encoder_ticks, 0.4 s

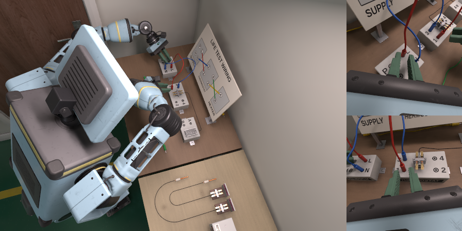R joints 134 -6 -119 93 -127 80 119, 580 53 83, 80 -14 -58, -16 -99 1, 21. L joints 111 36 -85 57 -52 62 -67, 688 189 87, 19 -73 -66, -97 -24 -1, 17. Torso joints 391. Base. Camera 152 -481 1169, 30 32 -90, 79 -61 4
3578,1975,696,3103,601,2959,3405,21,3311,2457,1082,2701,1458,2756,1284,17,391,0,0,2048

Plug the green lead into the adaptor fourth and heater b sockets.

3661,2112,744,3278,773,2917,3172,22,3420,2493,994,2837,1325,2814,1383,20,391,0,0,2048
